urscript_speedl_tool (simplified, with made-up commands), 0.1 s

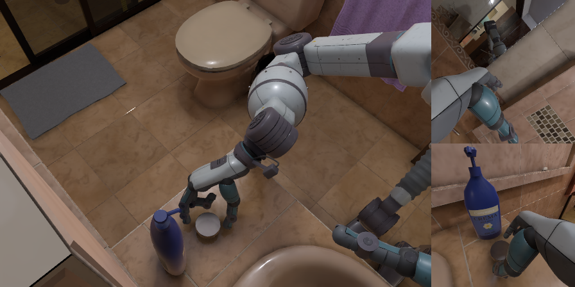R 0 823 285, -7 82 -56, -99 0 12, 48, tips 21 11 153, 22 104 155, 8 54 92. L 148 415 53, -98 11 16, 16 -1 99, 119, tips 21 14 152, 30 -130 154, 6 -130 154. Camera 867, 2 86 51, 100 -2 0

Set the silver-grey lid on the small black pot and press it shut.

right: speedl(in_tool([-0.046, -0.001, -0.082, 0.00, 0.00, 0.00]), a=5)
right: rq_move(153)
right: set_thumb([0.000, 0.000, 0.000])
right: set_index([0.000, 0.000, 0.000])
right: set_middle([0.000, 0.000, 0.000])
left: speedl(in_tool([0.000, 0.000, 0.000, 0.00, 0.00, 0.00]), a=5)
left: rq_move(0)
left: set_thumb([0.000, 0.000, 0.000])
left: set_index([0.000, 0.000, 0.000])
left: set_middle([0.000, 0.000, 0.000])
